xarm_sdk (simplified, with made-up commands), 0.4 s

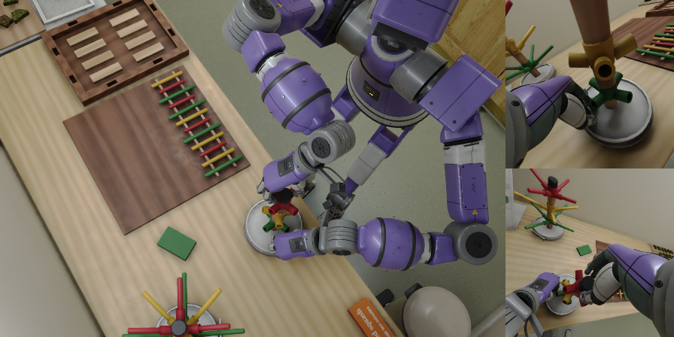R 461 63 268, -13 14 -98, 78 -60 -19, 37, tips 15 20 125, 24 71 126, 6 72 125, -10 42 58. L 475 114 42, -17 -19 -97, -85 52 4, 7, tips 15 -36 124, 24 -58 125, 6 -58 125, -10 -41 66. Base. Camera 817 237 1266, -32 -25 -92, -72 69 6
right.set_servo_cartesian([461.4, 63.5, 268.4, -169.2, -2.0, 52.0])
right.set_gripper_position(327)
right.move_thumb(14.8, 20.0, 124.7)
right.move_index(24.0, 71.5, 125.7)
right.move_middle(6.4, 72.5, 124.9)
right.move_ring(-9.8, 41.9, 58.0)
left.set_servo_cartesian([474.8, 113.8, 41.8, 177.4, -14.6, -120.6])
left.set_gripper_position(58)
left.move_thumb(15.3, -36.2, 124.3)
left.move_index(23.9, -57.5, 125.0)
left.move_middle(6.1, -58.0, 125.1)
left.move_ring(-9.9, -40.6, 66.3)
base.move(0.0, 0.0, 0.0)

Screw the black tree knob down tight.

right.set_servo_cartesian([461.1, 65.3, 267.6, -168.7, -2.1, 107.7])
right.set_gripper_position(329)
right.move_thumb(14.8, 21.0, 124.7)
right.move_index(24.0, 72.9, 125.6)
right.move_middle(6.4, 72.3, 124.9)
right.move_ring(-9.8, 40.6, 65.1)
left.set_servo_cartesian([472.3, 115.1, 29.6, 176.1, -15.0, -120.3])
left.set_gripper_position(135)
left.move_thumb(15.2, -35.5, 124.3)
left.move_index(23.5, -57.9, 125.2)
left.move_middle(6.5, -75.2, 132.0)
left.move_ring(-9.9, -40.6, 66.4)
base.move(-0.1, 0.0, 0.0)
